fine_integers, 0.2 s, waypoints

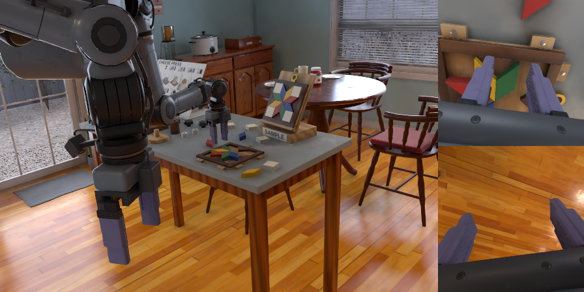R 356 -448 280, 0 0 -100, 0 100 0, 94. L 165 619 55, 0 0 -100, 56 83 0, 43. Base. Camera 646 -936 607, -28 90 -34, 96 28 -7
35625,-44820,27989,7,31411,12,9400,16455,61874,5526,9119,30035,10,4294,0,0,0

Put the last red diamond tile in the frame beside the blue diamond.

35617,-44824,27988,7,31416,-2,9400,12931,65604,5426,9381,29954,10,4294,6,0,0
